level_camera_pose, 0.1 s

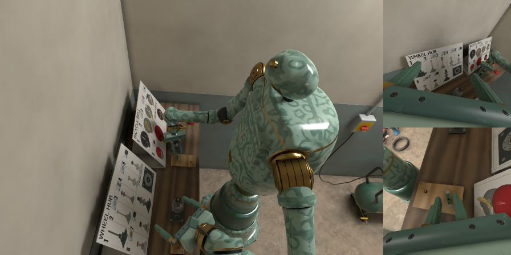R 10 1117 754, 21 76 -62, -95 -1 -33, 25. L 2 743 275, -67 44 59, 66 0 75, 110. Base. Camera 1177, 6 76 64, 100 -8 0
R502779439521576438405499467025 L500686319433544559566500575110 B500500500

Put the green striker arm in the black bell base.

R503783437520577439405499467025
